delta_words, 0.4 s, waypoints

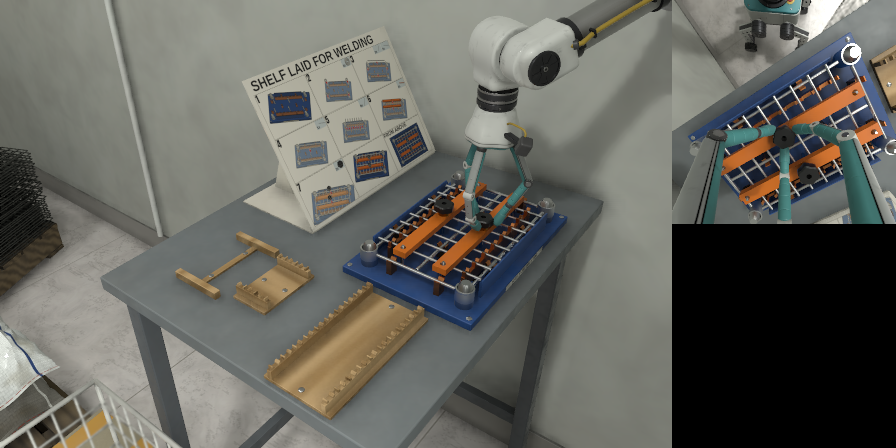R 232 567 876, 0 100 0, -98 1 18, 29, tips 0 -20 199, 18 10 200, -18 11 199. Base. Camera 640, -2 55 84, 100 3 0

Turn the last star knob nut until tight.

R right 1 cw 53 close 15t500516495i480490492m517487493
